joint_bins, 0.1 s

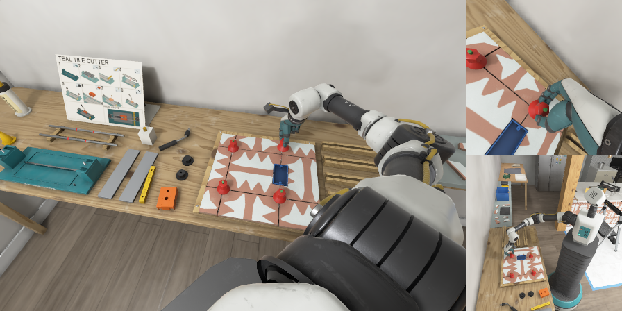R joints -3 70 70 -118 61 -152, 369 -584 95, -20 19 -96, 70 -66 -28, 25, tips 15 26 124, 24 66 125, 7 67 125, -10 43 56, -22 42 51. Torso joints 441. Base. Head -40 50. Camera 52 -57 707, 49 -41 -77, -64 -77 0

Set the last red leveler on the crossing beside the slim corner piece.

129 126 126 127 127 124 28 128 128 128 128 128 128 128 128 128 128 128 128 128 128 128 128 128 128 128 128 128
